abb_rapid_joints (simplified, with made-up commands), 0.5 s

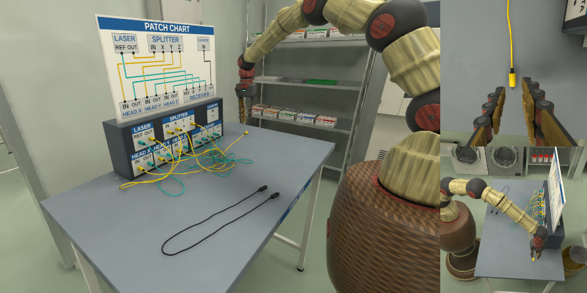R joints 38 39 21 60 -2 60 61, 609 -466 84, -1 -2 -100, 99 -14 -1, 24. Torso joints 204. Base. Camera 295 604 418, 36 -84 -40, -92 -39 -2
MoveAbsJ [38.4,39.0,20.9,59.8,-1.6,59.7,60.7], v10, fine, tool0;
g_MoveTo 24.4;
Set_torso [203.5];
Set_base [0.0,0.0,0.0];

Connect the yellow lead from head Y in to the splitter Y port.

MoveAbsJ [39.8,40.4,20.9,58.7,-2.3,58.8,61.4], v50, fine, tool0;
Set_base [-0.1,0.0,0.0];
